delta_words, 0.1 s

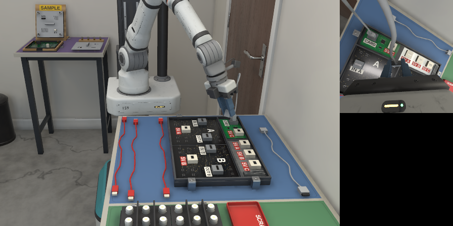R 215 514 1068, 36 93 -1, 55 -22 -81, 25. Base. Camera 1460, 1 44 90, 100 -2 0

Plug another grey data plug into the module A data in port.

R left 31 down 2 away 36 tipaway 8 cw 10 tipright 6 close 25 B500500500
